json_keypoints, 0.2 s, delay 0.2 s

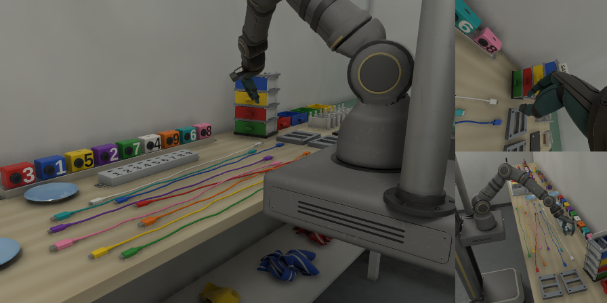R 537 -289 160, -11 -40 -91, 85 -51 12, 11, tips 13 23 105, 13 56 105, 5 37 63. Base. Camera -182 704 326, 62 -74 -26, -77 -64 0
{"arm": {"points": [549.9, -241.8, 269.5, 524.0, -281.4, 158.2, 550.5, -297.3, 162.0], "thumb": [12.9, 22.6, 104.7], "index": [12.9, 56.2, 105.2], "middle": [4.9, 36.6, 62.8]}, "base": [0.0, 0.0, 0.000]}

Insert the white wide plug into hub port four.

{"arm": {"points": [540.8, -226.5, 201.9, 522.3, -305.9, 112.5, 553.2, -309.3, 114.5], "thumb": [12.9, 22.4, 104.7], "index": [13.2, 56.1, 105.4], "middle": [4.8, 36.6, 62.9]}}
